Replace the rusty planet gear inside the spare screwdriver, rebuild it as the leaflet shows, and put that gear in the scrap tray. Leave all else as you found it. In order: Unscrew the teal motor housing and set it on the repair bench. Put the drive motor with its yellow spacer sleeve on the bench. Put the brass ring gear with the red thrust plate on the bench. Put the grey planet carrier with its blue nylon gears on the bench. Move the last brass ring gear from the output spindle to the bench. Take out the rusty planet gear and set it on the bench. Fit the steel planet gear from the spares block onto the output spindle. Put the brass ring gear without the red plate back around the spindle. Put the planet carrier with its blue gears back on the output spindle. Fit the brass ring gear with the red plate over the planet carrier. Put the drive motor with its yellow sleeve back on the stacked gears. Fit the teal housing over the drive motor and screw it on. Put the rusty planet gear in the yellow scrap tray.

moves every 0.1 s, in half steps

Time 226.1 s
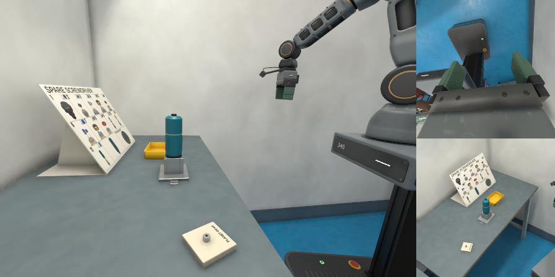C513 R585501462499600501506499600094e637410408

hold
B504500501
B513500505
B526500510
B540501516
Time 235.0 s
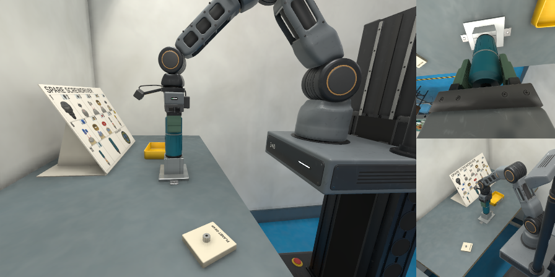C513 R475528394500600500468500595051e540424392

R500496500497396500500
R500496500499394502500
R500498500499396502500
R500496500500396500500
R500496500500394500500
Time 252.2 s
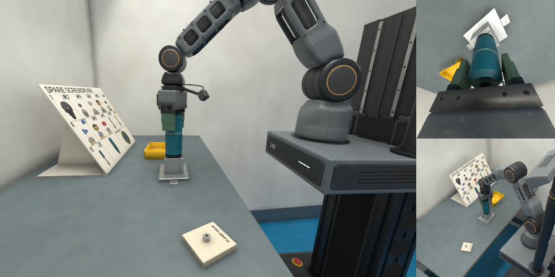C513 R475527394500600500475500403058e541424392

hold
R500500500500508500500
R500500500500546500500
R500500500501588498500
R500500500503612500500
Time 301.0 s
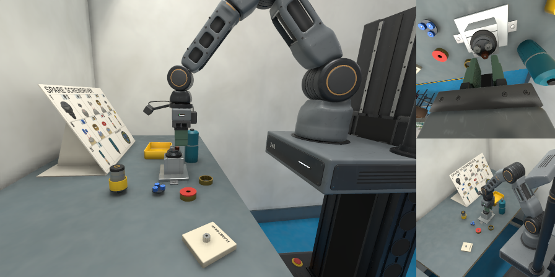C513 R481540395500600500485500599024e537427393

R502522501
R500514500
hold
R500502500
R500500500500500500497
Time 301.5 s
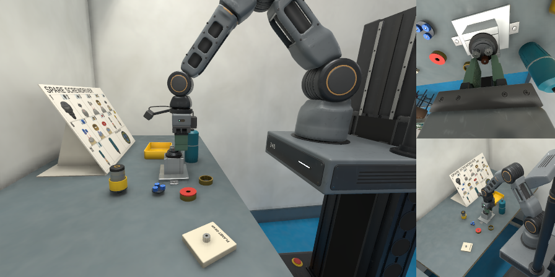C513 R481543395500600500485500599024e535428393

hold
hold
R500500500500500500497
hold
R499500502500500500497
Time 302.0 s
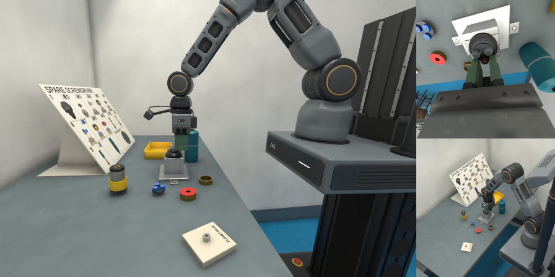C513 R481543395500600500485500599018e535428393

hold
R500500500500500500497
hold
R500500500500500500497
hold
hold
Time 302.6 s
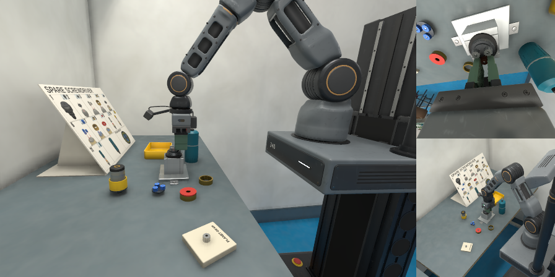C513 R481543395500600500485500599012e535428393

hold
hold
R500484500
R501468496
R501464480
R500474456
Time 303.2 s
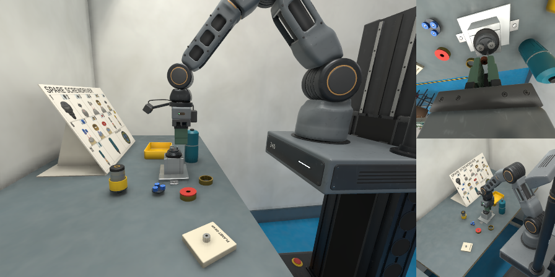C513 R481538394500600500485500599012e538426392

R497496428
R498516408
R498532398
R498538398
R498546401
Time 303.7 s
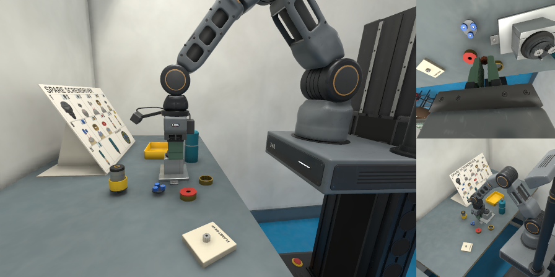C513 R481543368500600500485500599012e536429381

R497550402
R498556408
R498562413
R499562432
R498556455
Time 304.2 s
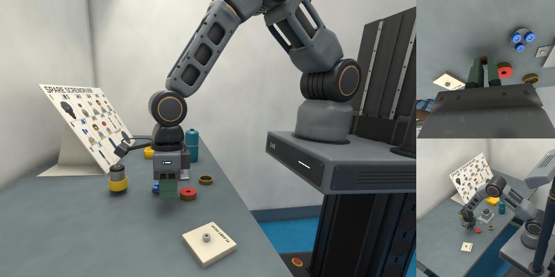C513 R481558346501600500485500599012e529440367

R498542477
R501526493
R500512500
R499506502
hold
hold
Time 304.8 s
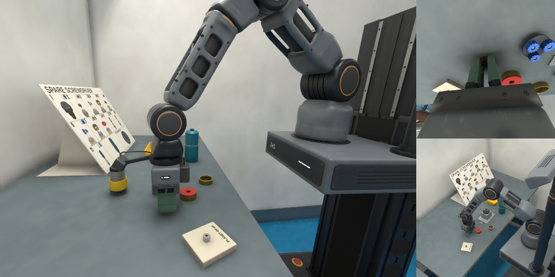C513 R481564344500600500485500599012e526445365

R500502500
hold
hold
R500502500502500501512
hold
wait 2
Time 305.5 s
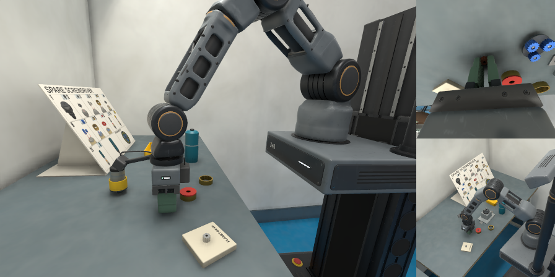C513 R480564344499600500485500599015e526445364

hold
hold
hold
hold
R500484500
R503468500500500500518
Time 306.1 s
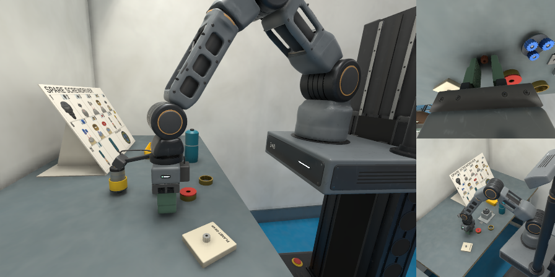C513 R480562344500600500485500599024e527445365

R514456489
R528454472
R548458451
R561468438
R567480434
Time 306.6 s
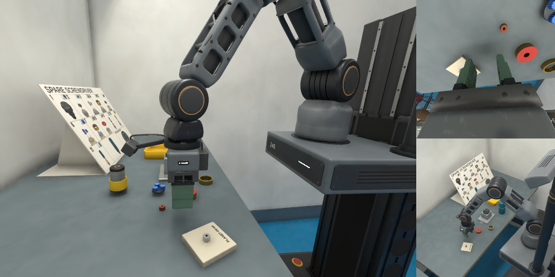C513 R492552334499600500485500599042e536436361

R567490434
R563502438
R556510445
R539518462
R521520478
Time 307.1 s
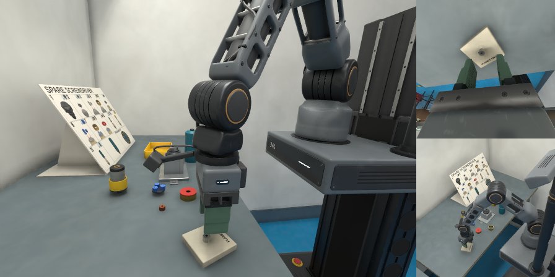C513 R506554320500600500485500599042e543434353

R509516489
R504510495
hold
hold
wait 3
R500502500500498500497
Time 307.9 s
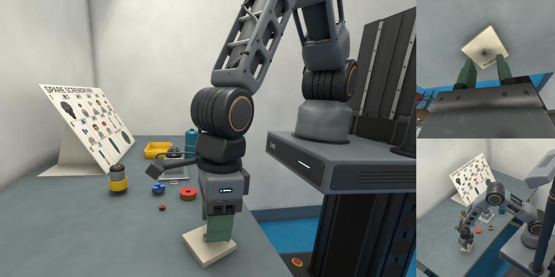C513 R506555319500600500485500599042e543436351

R499504502500498500497
R497508500
R497508500
R497508500
R497508500500500500497
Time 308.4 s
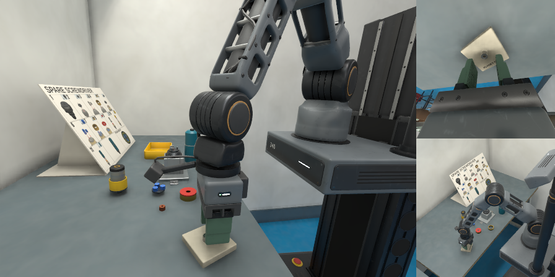C513 R506557319500600500484500599039e542437351

R500508500
R500510500500500500497
R500510500
R500512500500500500497
R500510500
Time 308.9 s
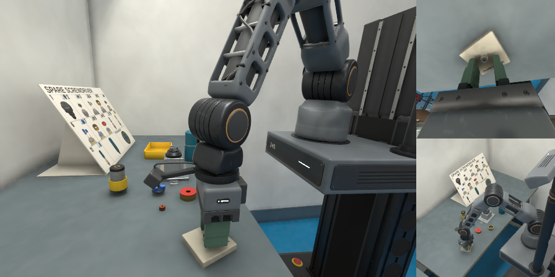C513 R506560319500600500484500599030e541439350

R500510500500500500496
R500508500
R500506500
R500500500
hold
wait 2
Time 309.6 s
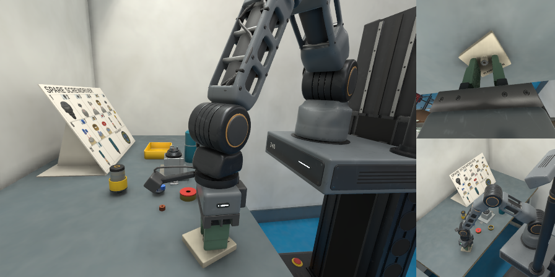C513 R506561319500600500484500599026e540440349

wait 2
R500498500
R502498501500500500497
R502498501
R500498500500500500497
hold
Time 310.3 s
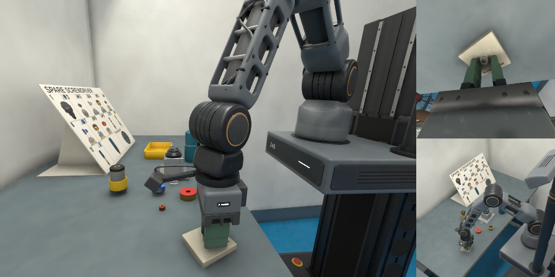C513 R506561319500600500484500599023e540439350

R500500500500500500497
hold
R500500500500500500497
hold
R500500500500500500497
hold
R500500500500500500497
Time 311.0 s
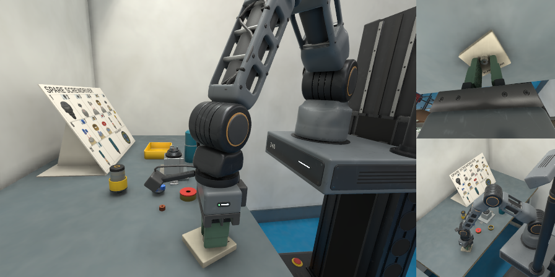C513 R506561319500600500484500599019e540440350

R500500500500500500497
R500500500500500500497
hold
R500500500500500500497
hold
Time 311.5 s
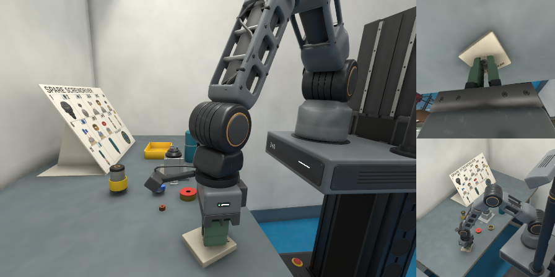C513 R506561319500600500484500599012e540440350

R500500500500500500497
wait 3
R500492500
R499482504
R495464519
R488452537
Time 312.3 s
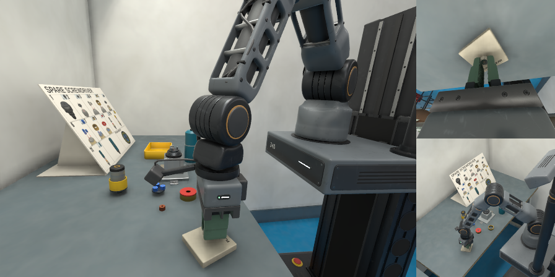C513 R506558320500600500484500599011e541437352

R480448559
R476450576
R474456589
R473462594
R471466595
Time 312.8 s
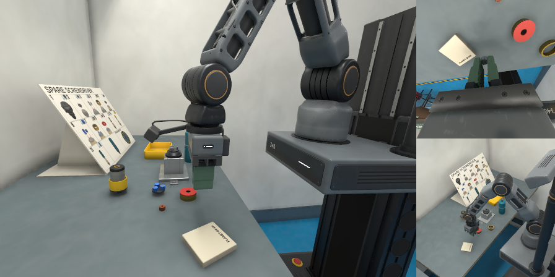C513 R499545341500600500484500599011e543427366

R470470594
R468472596
R469476598
R470480597
R470482597
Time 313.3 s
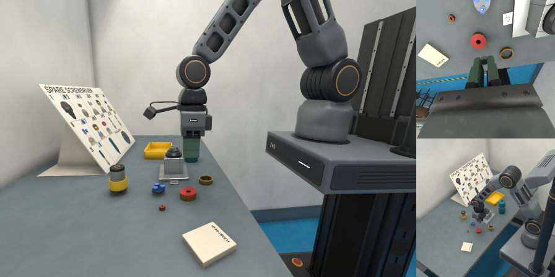C513 R491538366500600500484500599011e544423379

R469486598500500500500
R469490598
R471498592
R473506584
R479516560
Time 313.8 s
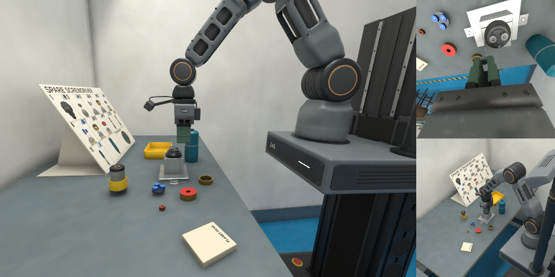C513 R483536390500600500484500599011e541424391

R487520538
R493516518
R498512506
hold
hold
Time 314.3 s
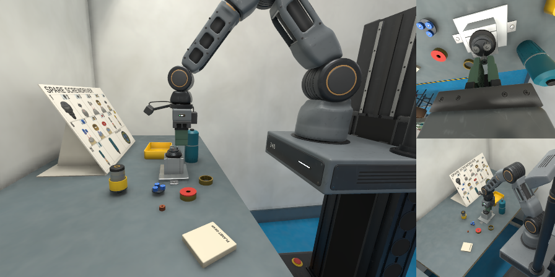C513 R481539395500600500484500599011e538426393

hold
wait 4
R500502500
R500506500
R500508500
R500506500
